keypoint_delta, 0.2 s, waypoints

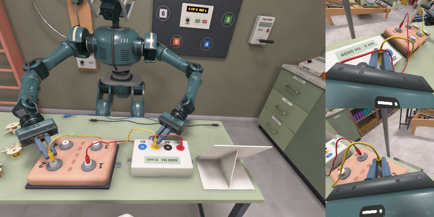R -338 460 394, 67 39 -63, -68 -1 -73, 12. L 17 469 505, -61 38 -70, -75 0 66, 12. Base. Camera 564, 5 53 84, 100 -9 0

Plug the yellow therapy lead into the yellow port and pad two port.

R500510501491503492507504509 L499511500510503494492503509 B500500500
